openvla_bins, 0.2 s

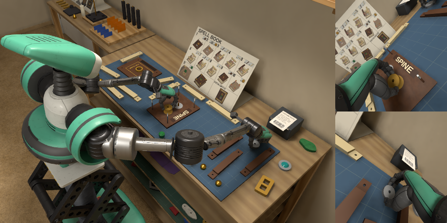R 399 144 1368, 0 72 70, 77 -44 46, 36, tips 15 22 124, 24 72 125, 6 72 125, -10 43 56, -22 42 51. L 3 -26 1507, -1 72 70, -91 28 -30, 36, tips 16 -20 124, 24 -71 125, 6 -71 125, -10 -43 56, -22 -42 51. Base. Camera 1081, 0 -72 -70

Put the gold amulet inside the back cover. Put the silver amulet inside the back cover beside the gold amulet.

128 128 128 128 128 128 56 128 128 128 128 128 128 128 128 128 128 128 128 128 128 128 129 129 128 128 128 128 57 128 128 128 128 128 128 128 128 128 128 128 128 128 128 128 128 128 128
